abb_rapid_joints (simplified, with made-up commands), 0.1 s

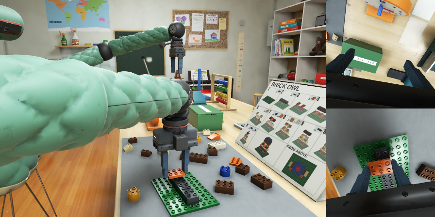R joints 122 68 -121 124 -82 82 -43, 617 -366 58, 0 0 -100, 100 9 0, 47. L joints 117 43 -99 89 -71 100 -134, 824 251 295, 0 0 -100, 0 100 0, 110. Torso joints 456. Camera 446 -894 358, 25 94 -22, 97 -26 -1
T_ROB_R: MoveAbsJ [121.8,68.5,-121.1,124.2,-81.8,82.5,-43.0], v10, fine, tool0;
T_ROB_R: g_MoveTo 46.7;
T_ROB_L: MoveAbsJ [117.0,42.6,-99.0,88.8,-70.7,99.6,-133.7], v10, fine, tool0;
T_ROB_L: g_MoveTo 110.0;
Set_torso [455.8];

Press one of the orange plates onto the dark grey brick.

T_ROB_R: MoveAbsJ [121.8,68.5,-121.1,124.2,-81.8,82.5,-42.9], v10, fine, tool0;
T_ROB_R: g_MoveTo 36.7;
